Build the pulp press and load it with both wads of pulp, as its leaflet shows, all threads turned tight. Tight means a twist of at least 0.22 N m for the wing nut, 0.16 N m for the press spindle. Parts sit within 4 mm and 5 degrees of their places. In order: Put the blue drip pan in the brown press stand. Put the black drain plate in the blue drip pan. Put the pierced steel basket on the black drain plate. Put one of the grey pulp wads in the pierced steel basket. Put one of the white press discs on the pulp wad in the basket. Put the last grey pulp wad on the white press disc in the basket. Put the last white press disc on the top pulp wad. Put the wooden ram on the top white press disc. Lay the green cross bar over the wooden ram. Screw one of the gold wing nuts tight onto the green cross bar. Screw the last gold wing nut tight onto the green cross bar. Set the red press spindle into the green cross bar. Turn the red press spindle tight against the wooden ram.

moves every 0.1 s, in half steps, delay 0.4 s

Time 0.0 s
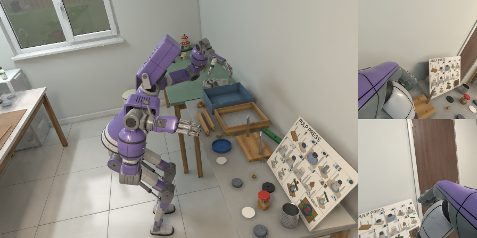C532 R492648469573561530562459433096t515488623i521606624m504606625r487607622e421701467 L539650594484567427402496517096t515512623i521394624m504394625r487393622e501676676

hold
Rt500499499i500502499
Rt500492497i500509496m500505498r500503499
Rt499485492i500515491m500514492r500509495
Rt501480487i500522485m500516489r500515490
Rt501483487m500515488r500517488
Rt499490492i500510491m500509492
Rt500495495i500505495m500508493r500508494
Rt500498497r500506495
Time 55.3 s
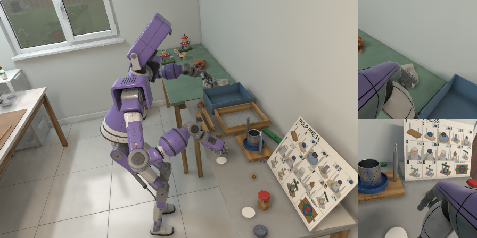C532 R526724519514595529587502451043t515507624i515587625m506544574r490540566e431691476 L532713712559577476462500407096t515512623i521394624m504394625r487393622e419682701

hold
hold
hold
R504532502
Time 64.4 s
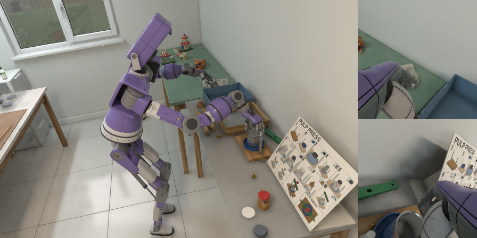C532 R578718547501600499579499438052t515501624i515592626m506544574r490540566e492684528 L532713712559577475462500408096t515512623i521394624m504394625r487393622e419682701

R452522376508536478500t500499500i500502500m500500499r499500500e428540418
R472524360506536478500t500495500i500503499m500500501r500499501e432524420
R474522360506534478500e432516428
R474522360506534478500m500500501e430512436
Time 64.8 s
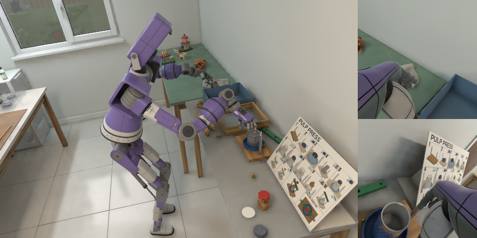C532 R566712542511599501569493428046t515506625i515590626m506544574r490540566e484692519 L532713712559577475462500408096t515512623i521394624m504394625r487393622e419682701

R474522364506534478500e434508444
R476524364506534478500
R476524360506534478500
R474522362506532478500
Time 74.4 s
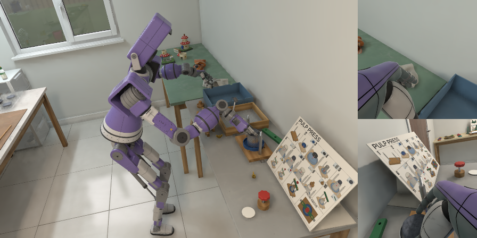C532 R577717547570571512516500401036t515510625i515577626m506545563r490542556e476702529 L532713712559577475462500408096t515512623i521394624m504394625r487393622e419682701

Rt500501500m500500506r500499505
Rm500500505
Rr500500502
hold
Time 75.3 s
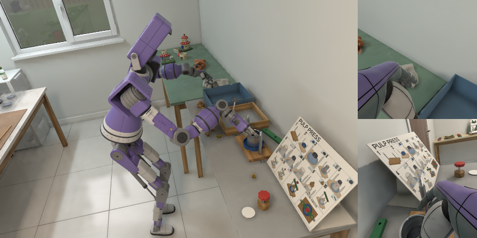C532 R577717547570571512516500401044t515507625i515587626m506543574r490540566e476702529 L532713712559577475462500408096t515512623i521394624m504394625r487393622e419682701

R468480378498496508500t500497500i500503500m500500501r500500501e466496410
R468482372498498508500e462492412
R468488374496498510500e462486416
R468494372496496514500e460480418
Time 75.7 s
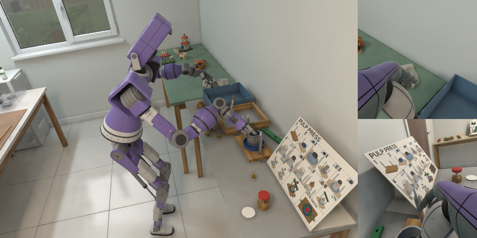C532 R573711540569571512517500401039t515510625i515583626m506543573r490540565e474703523 L532713712559577475462500408096t515512623i521394624m504394625r487393622e419682701

R470502374494494516500i500501500e460474422
R470508374494494520500e462470426
R470520376492492524500e466468434
R472528378490492528500e470464442
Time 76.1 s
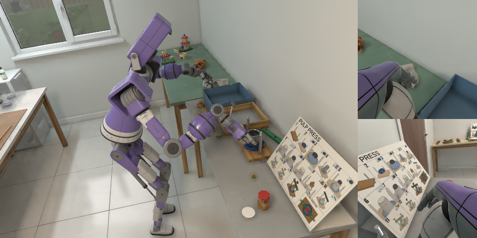C532 R565707514564576512519499402042t515507625i515586626m506543574r490540566e466701505 L532713712559577475462500408096t515512623i521394624m504394625r487393622e419682701

R472538380488490530500
R474546384488490534500
R474554384488488536500
R476554388488488536500
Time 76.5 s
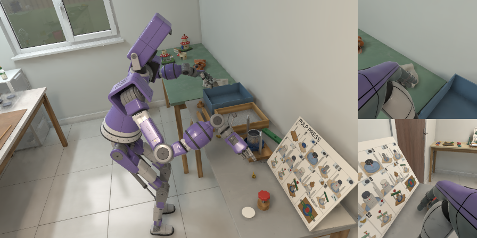C532 R559709487552585511524498403043t515507625i515587626m506543574r490540566e458695489 L532713712559577475462500408096t515512623i521394624m504394625r487393622e419682701

R476554392488488536500
R478552398488490534500
R482544418490492528500
R488530444492494520500
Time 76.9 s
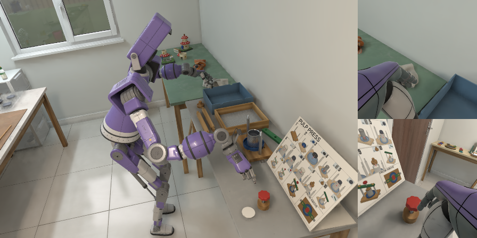C532 R552719462529595507532497405043t515507625i515587626m506543574r490540566e455688481 L532713712559577475462500408096t515512623i521394624m504394625r487393622e419682701

R494516470494496510500
hold
hold
hold
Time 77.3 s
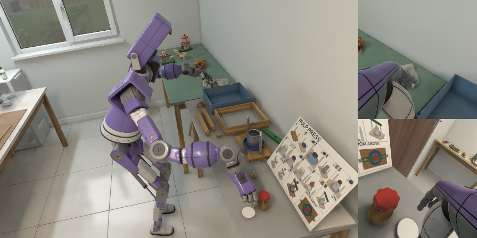C532 R546730441505600501540499408043t515507625i515587626m506543574r490540566e459683479 L532713712559577475462500408096t515512623i521394624m504394625r487393622e419682701

hold
hold
hold
hold
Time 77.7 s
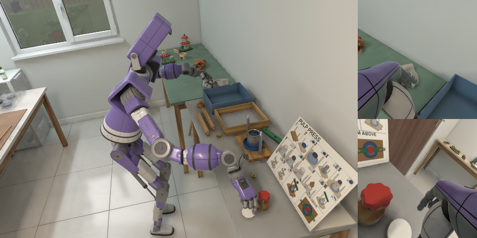C532 R545732437501600499541499409043t515507625i515587626m506543574r490540566e461682480 L532713712559577475462500408096t515512623i521394624m504394625r487393622e419682701

R502534506
R506564510500500502500
R506570508
R508548502
R502528500
R500510500
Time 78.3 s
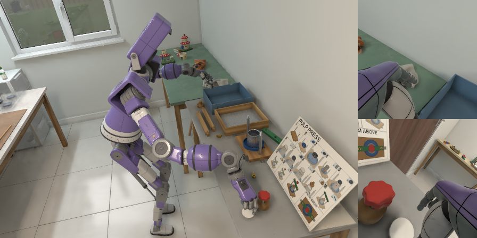C532 R545737438501600499541499409043t515507625i515587626m506543574r490540566e461683480 L532713712559577475462500408096t515512623i521394624m504394625r487393622e419682701

hold
hold
Rt500501500i500498500
Rt500504500i500496500
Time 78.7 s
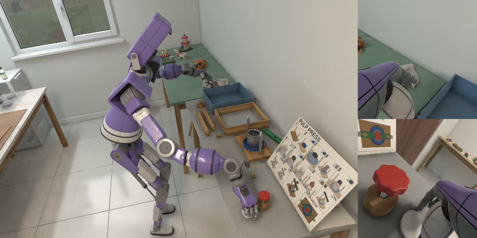C532 R547745439500600499541499409044t515506625i515587626m506543574r490540566e465685485 L532713712559577475462500408096t515512623i521394624m504394625r487393622e419682701

hold
Ri500496500
Ri500496500
Ri500496500
Ri500495500
hold
Ri500495500
Ri500495500
Rt501500500
Rt501499500i501495500
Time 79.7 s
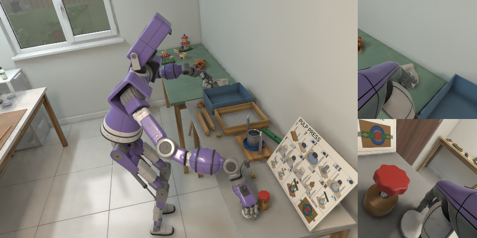C532 R547745439500600499541499409041t514507625i515582626m506543574r490540566e465685485 L532713712559577475462500408096t515512623i521394624m504394625r487393622e419682701

Ri501494500
hold
Ri500494500
Ri500494500
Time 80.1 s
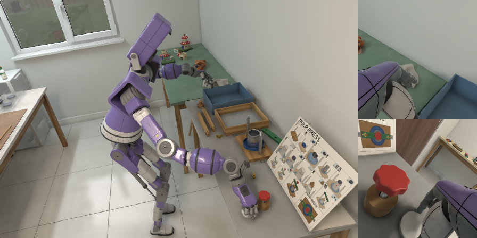C532 R547745438500600499541499409039t515507624i515579626m506543574r490540566e465685485 L532713712559577475462500408096t515512623i521394624m504394625r487393622e419682701

Ri500493500
Ri500492499
Rt500502500i500495499
Rt500504500i501495499m500500498r500500498
Ri501497499
Rm500500497r500500497
hold
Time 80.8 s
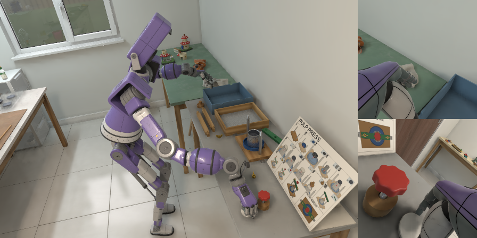C532 R547744438501600498541498409038t515505624i514574626m506543574r490540566e465685485 L532713712559577475462500408096t515512623i521394624m504394625r487393622e419682701

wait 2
R500504502
hold
R500502502
hold
R498500500
hold
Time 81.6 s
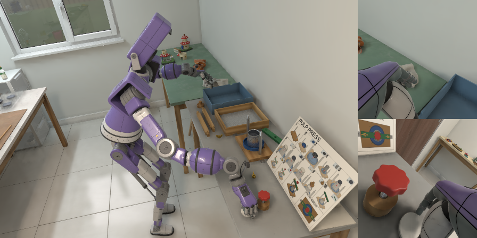C532 R547745438500600499541499409038t515506624i515574625m506543571r490540563e465685485 L532713712559577475462500408096t515512623i521394624m504394625r487393622e419682701

R500498500
R500496500
hold
R500494500i500496500m500500499
R500492500
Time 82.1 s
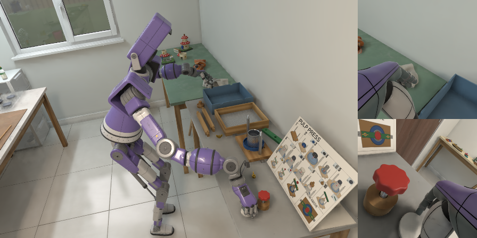C532 R547745439500600499541499409038t515506624i515574625m506543571r490540563e465685485 L532713712559577475462500408096t515512623i521394624m504394625r487393622e419682701

R500490500
R500490500
hold
hold
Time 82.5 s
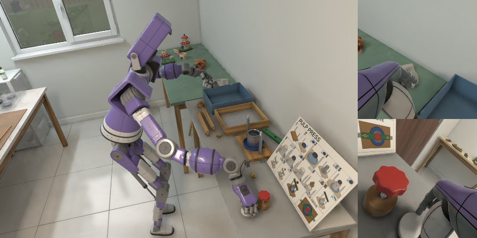C532 R547743439500600499541499409038t515506624i515574625m506543571r490540563e465685484 L532713712559577475462500408096t515512623i521394624m504394625r487393622e419682701

hold
R500492500
R500482500
R498470504e490490484
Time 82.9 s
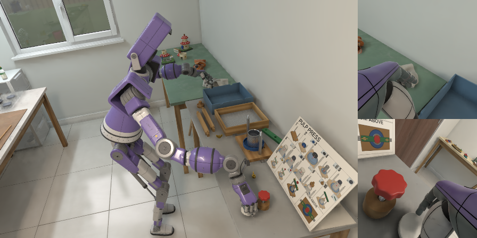C532 R547742439500600499541499409037t515506624i515574626m506543570r490540563e464685484 L532713712559577475462500408096t515512623i521394624m504394625r487393622e419682701

R498464512e488490484
R498464530500498500500e484496488
R500466550e484502492
R498472570500496500500
R498474578500496500500
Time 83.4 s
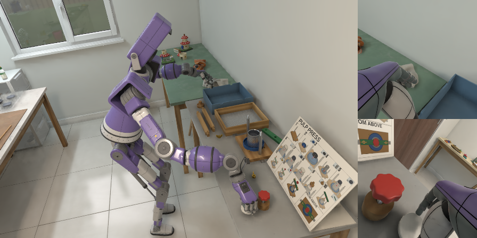C532 R547739439500600499541499409037t515506624i515574626m506543570r490540563e463684482 L532713712559577475462500408096t515512623i521394624m504394625r487393622e419682701

R498472586502494500500
R498474590502494502500
R498472594502494502500
R498472594
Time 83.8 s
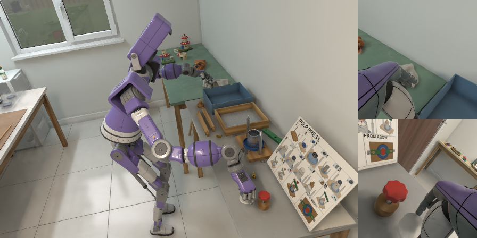C532 R546732448501600498543498410037t515506624i515574626m506543570r490540563e460684480 L532713712559577475462500408096t515512623i521394624m504394625r487393622e419682701

R498472594500496500500
R498472592500494500500
R498474594502494502500e522506522
R498472590500494502500
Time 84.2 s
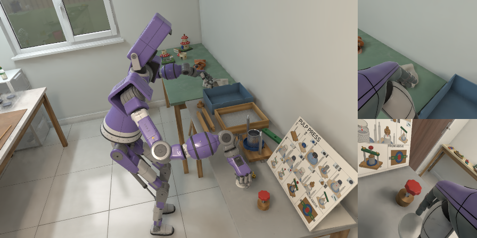C532 R546726467501600499546498411037t515506624i515574626m506543570r490540563e459687482 L532713712559577475462500408096t515512623i521394624m504394625r487393622e419682701

R498472592500494500500
R496472594500494500500
R498472594502494500500
R498472592502494502500
